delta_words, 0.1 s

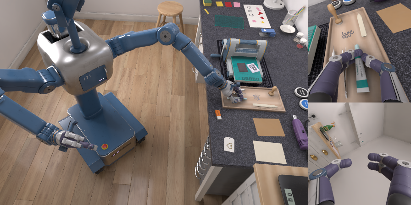R -223 693 348, 84 -37 -39, -46 -88 -16, 34, tips 0 -26 129, 12 25 131, -12 25 131. L 489 976 786, 77 63 -9, -30 22 -93, 2, tips 0 11 144, 12 -1 143, -12 -16 146. Camera 1002, 0 79 61, 100 0 0

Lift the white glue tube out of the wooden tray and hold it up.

R right 0 open 1t500500500i500501500m500501500 L left 2 up 14 tipaway 0 close 2t500499500i500497501m500507497
